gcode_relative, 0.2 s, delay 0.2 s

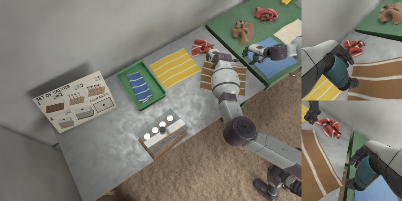R 861 -143 80, 7 -3 -100, 97 -23 7, 50, tips 21 23 153, 30 93 155, 6 93 155. L 993 79 81, 6 -4 -100, -89 44 -7, 49, tips 21 -23 153, 30 -93 154, 6 -93 154. Base. Camera 526 851 1268, 37 -20 -91, -58 -81 -6

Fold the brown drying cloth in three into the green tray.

T1 G91 G1 X5.3 Y2.0 Z-0.8 A0.2 B0.1 C4.8 S50.3
T2 G91 G1 X-21.8 Y6.4 Z-0.8 A-0.1 B0.0 C5.0 S49.5
